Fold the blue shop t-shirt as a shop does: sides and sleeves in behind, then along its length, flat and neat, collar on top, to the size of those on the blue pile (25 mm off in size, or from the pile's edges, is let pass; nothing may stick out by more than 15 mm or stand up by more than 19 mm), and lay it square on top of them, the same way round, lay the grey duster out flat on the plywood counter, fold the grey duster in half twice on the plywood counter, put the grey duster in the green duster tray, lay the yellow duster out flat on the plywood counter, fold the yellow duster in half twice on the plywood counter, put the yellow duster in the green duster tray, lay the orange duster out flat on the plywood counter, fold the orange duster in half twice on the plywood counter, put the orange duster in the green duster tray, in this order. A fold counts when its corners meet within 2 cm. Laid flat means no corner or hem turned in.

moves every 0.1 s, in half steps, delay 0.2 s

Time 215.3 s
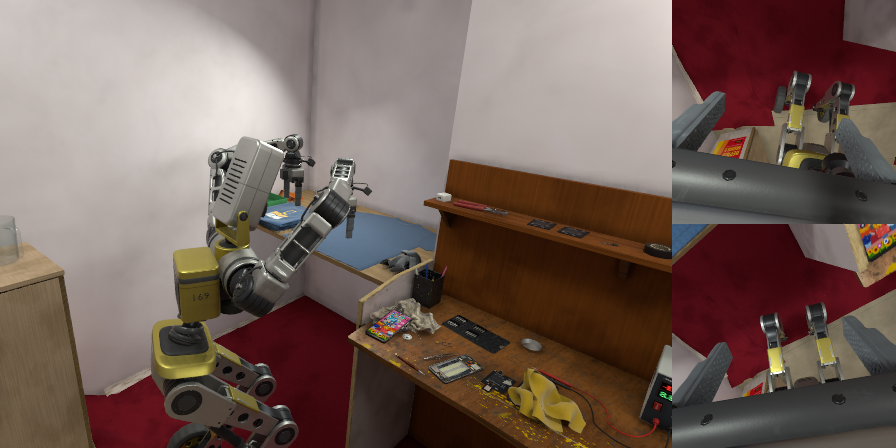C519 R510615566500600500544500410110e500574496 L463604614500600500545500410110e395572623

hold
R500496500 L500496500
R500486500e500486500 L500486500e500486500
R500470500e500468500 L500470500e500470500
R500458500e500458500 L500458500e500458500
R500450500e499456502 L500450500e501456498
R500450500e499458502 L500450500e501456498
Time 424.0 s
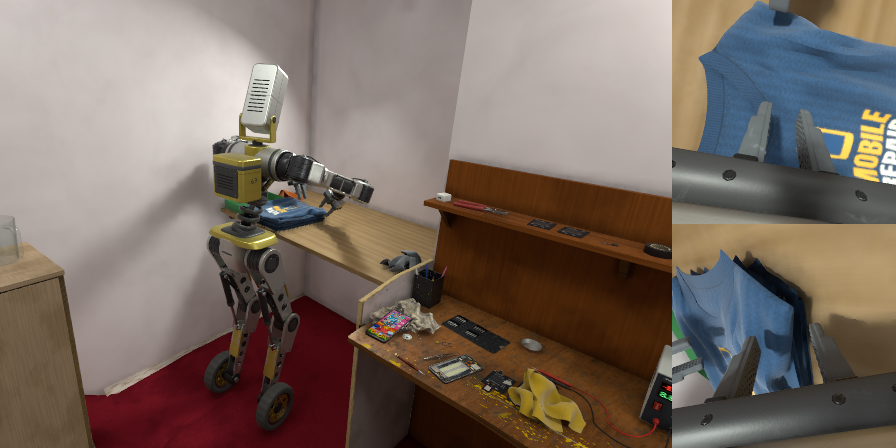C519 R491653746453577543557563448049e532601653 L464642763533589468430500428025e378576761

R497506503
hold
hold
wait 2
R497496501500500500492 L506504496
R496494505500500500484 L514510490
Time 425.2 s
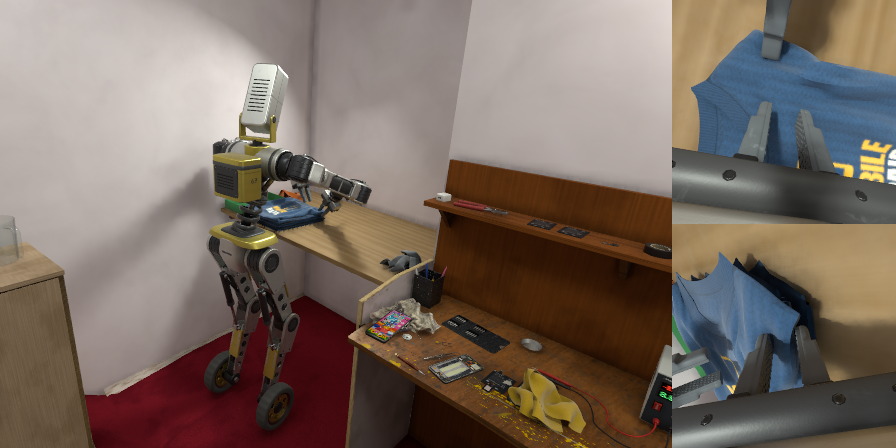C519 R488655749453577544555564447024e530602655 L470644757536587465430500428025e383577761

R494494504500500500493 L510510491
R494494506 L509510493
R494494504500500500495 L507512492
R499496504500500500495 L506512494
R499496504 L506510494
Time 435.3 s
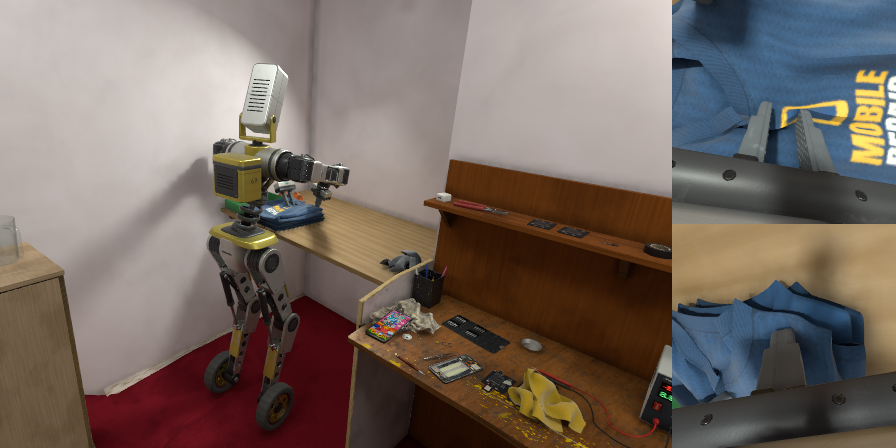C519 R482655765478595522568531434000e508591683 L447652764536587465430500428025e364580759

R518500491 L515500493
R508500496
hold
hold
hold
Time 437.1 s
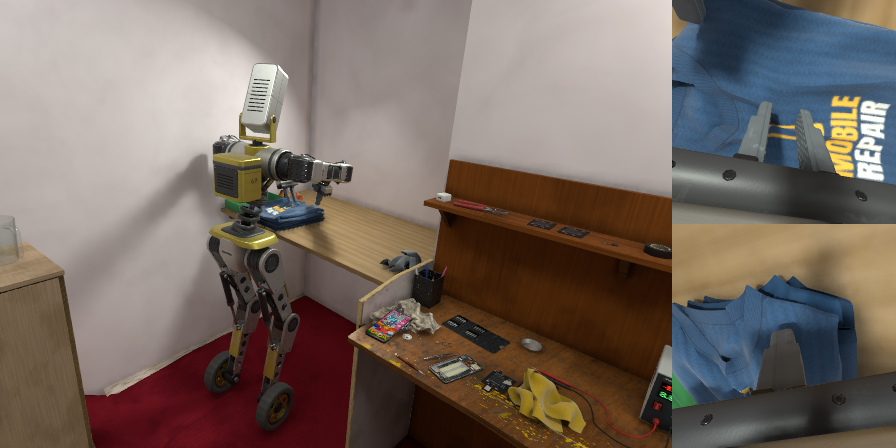C519 R481649764479595522566530432000e511587683 L450645757536587465430500428025e363576759

R495522502 L503506473
R497526501 L503514486
R498522499 L503524492
R498516499 L502528494
R500510500 L502526494
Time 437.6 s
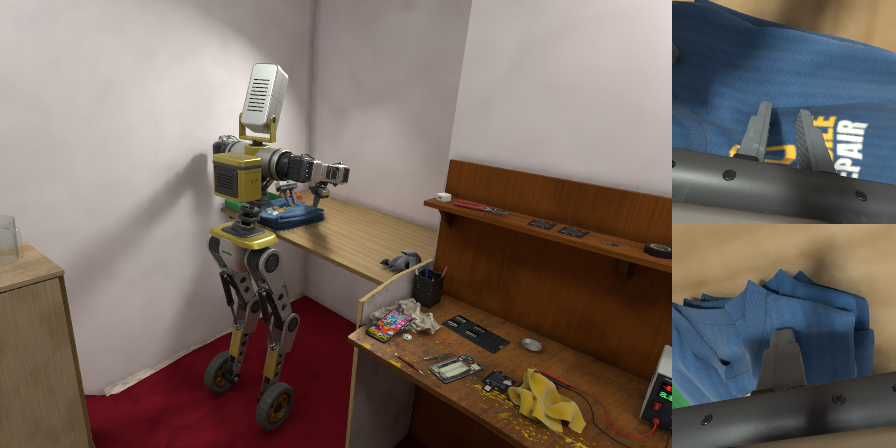C519 R479653765479595522566530432000e508590684 L451647747536587465430500428025e363576759

L502520494
L504510495
R503502499 L506502496
R505502498 L508500494
R508502496 L509500493
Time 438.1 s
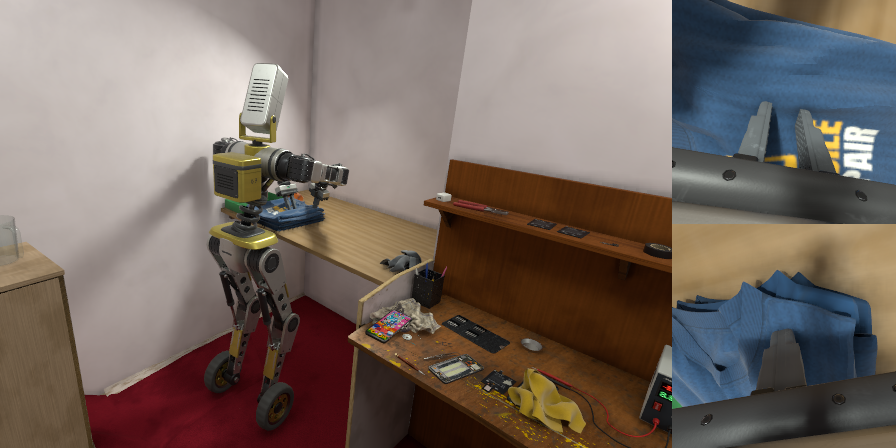C519 R478655765479595522566530432000e507591684 L451653746536587465430500428025e365579759

R510502495 L509500493
R511500493 L509500493
R513500492 L509500493
R516502491 L509500493
R517502489 L512498491
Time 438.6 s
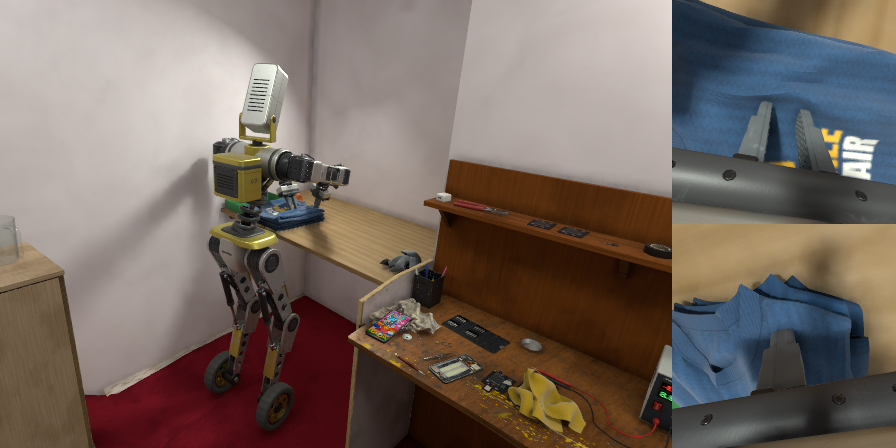C519 R480655764479595522566531432000e509591683 L454653744536587465430500428025e367579760

R517500489 L512498491
R513500494
hold
hold
hold
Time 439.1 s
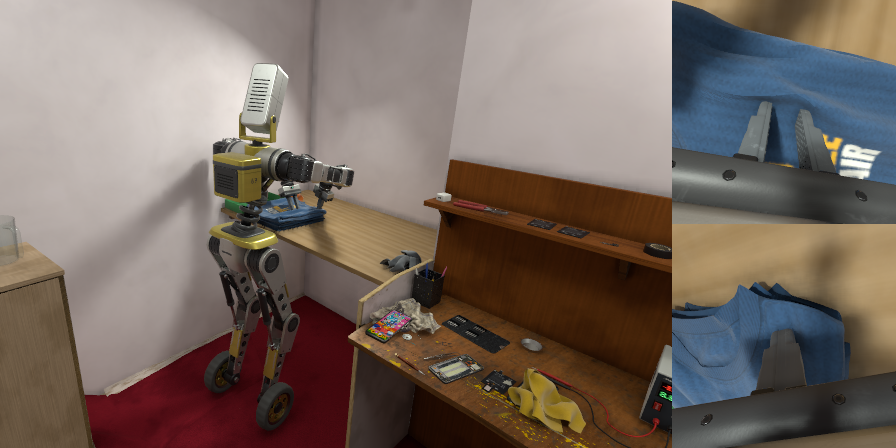C519 R484655761479595522566531432000e513591680 L456652742536587465430500428025e369579760

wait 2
R500486500 L499486502
R501472498 L499472502e496480501
R501464498e512474496 L497468503
R501466496500500500510 L494472506
R505468493500500500508 L490474509
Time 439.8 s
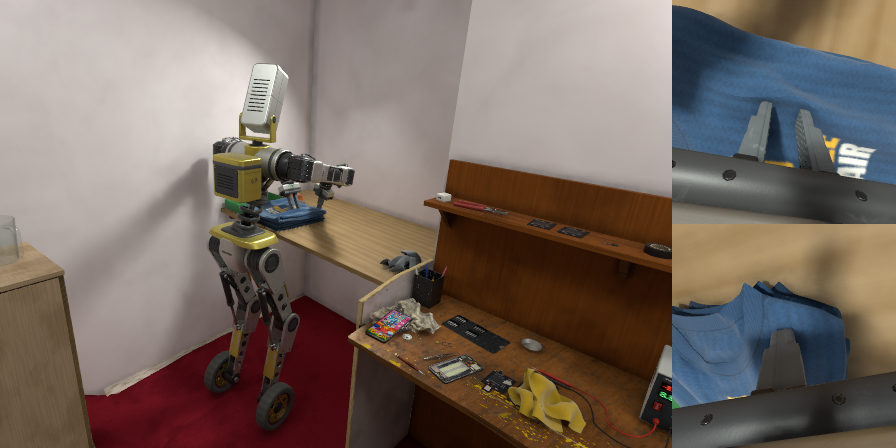C519 R484652761479595522566530432000e513590680 L456649742536587465430500428025e368577760

R509472486499500502506 L486476514
R517472476 L482476521
R524472468500500500506 L475478527
R532474458 L468480535
R537476449500500500506 L462482542
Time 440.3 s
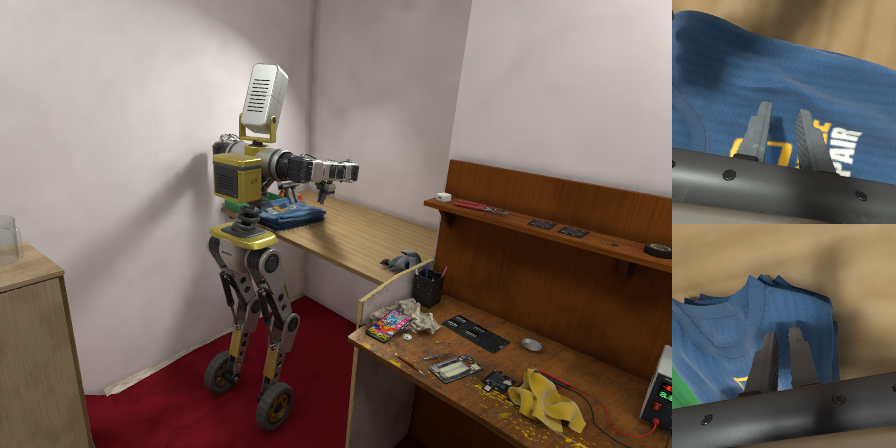C519 R487644758478595522566531432012e519585677 L453642746536587465430500428025e364574759

R544476441 L457482549
R551476435500500500506e550486437 L452484553e469490487
R554478430e548484430 L447486560
R553482430e542488428 L448488558
R533490454e525494454 L468496535
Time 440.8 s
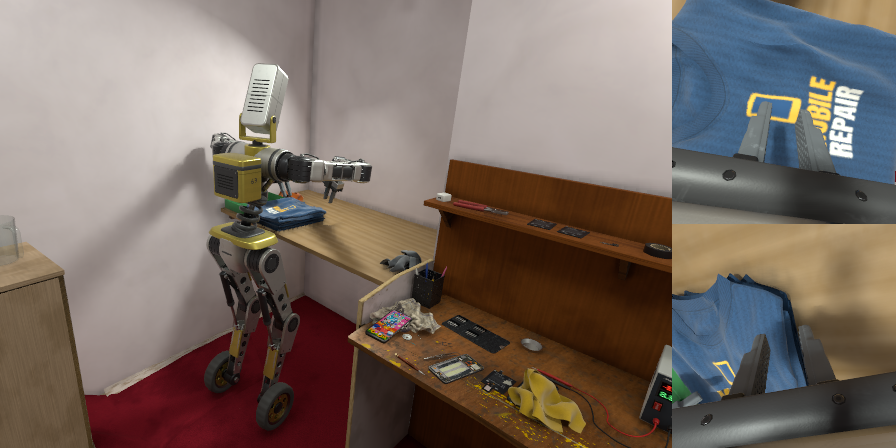C519 R497637744479595523566531432030e532581663 L442637758536587465430500428025e355573757

Re507500486 L489500513e495510496
R500500500
hold
R493500502498500499494 L499500502
R456504505496498499500 L493502513503500503500
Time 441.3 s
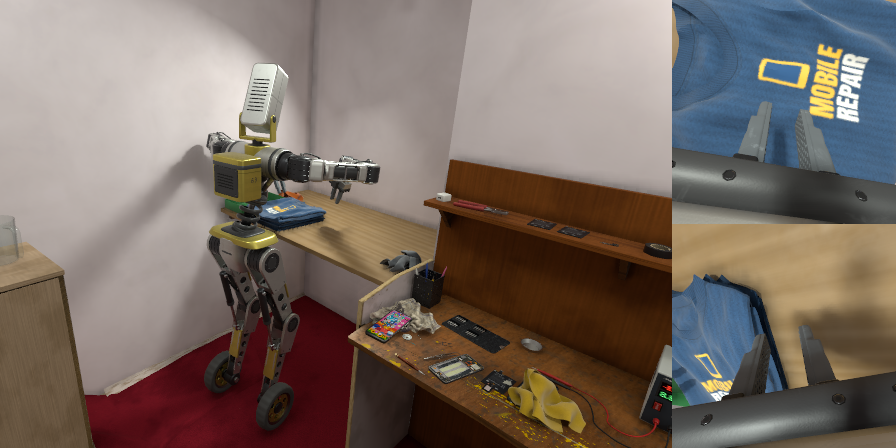C519 R504635734479595523566531432030e537580652 L435636766536587465430500428025e351573755

R414510510495498496494 L484504526506500506503
R397514510494498494500e467494558 L480506531508500507500
R403514510494498492494 L482506532508500507504
R414514510494498494500 L482506532507500509500
R423516509494498494496 L483504530507500509500
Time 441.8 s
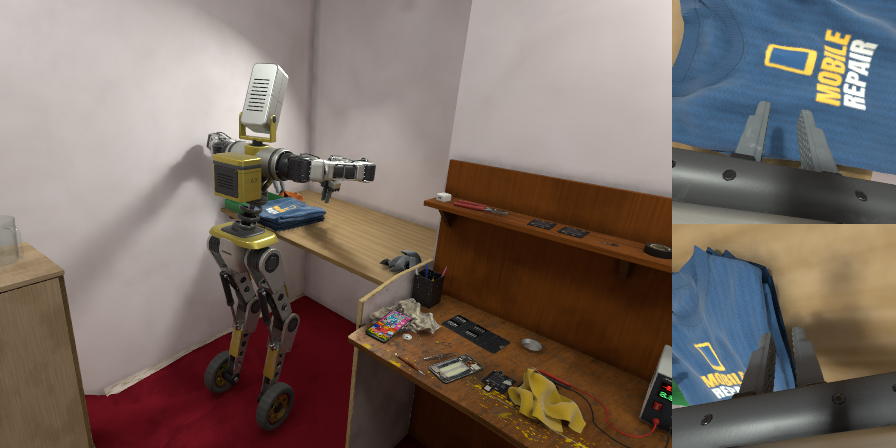C519 R489636735481596519568527431018e533579661 L432636771533589469430500428028e351573755

R434518506494498494500 L483506530507500509500e509490503
R445518506494498494494 L484506528507500509503
R458518504494500494500 L486504527508500507500
R470520502494498494500 L484506526508500507500
R480524502 L485506524507500509500
